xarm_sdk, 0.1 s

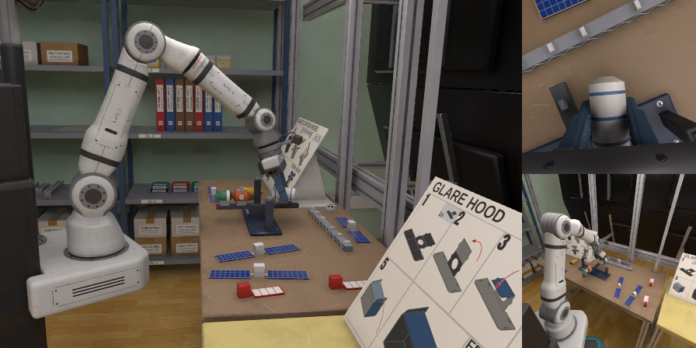R 540 -205 93, 23 -25 -94, -74 -67 0, 35. Base. Camera -297 -1170 429, 60 77 -21, 79 -61 2
arm.set_servo_cartesian([540.1, -204.7, 92.8, -179.9, -20.1, -48.1])
arm.set_gripper_position(267)
base.move(0.0, 0.0, 0.0)

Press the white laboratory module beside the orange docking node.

arm.set_servo_cartesian([525.8, -148.6, 99.4, -180.1, -21.9, -34.0])
arm.set_gripper_position(9)
